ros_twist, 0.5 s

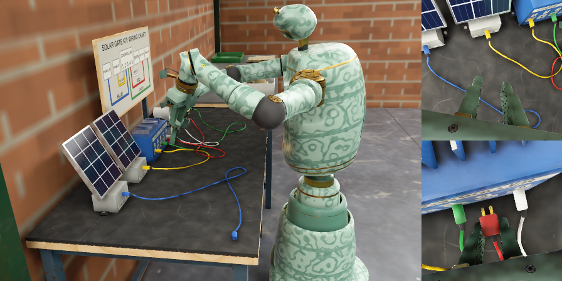R 623 30 883, 31 0 -95, -1 -100 0, 22. L 512 354 1081, 35 -19 -92, -47 -88 0, 28. Base. Camera 191 1503 1465, 17 -92 -36, -99 -16 -4

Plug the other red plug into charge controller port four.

right_twist: {linear: {x: 0.031, y: -0.005, z: -0.002}, angular: {x: -0.01, y: 0.03, z: 0.00}}
right_gripper: {position: 0.000}
left_twist: {linear: {x: 0.000, y: 0.000, z: 0.000}, angular: {x: 0.00, y: 0.00, z: 0.00}}
left_gripper: {position: 0.028}
cmd_vel: {linear: {x: 0.000, y: 0.000}, angular: {z: 0.000}}
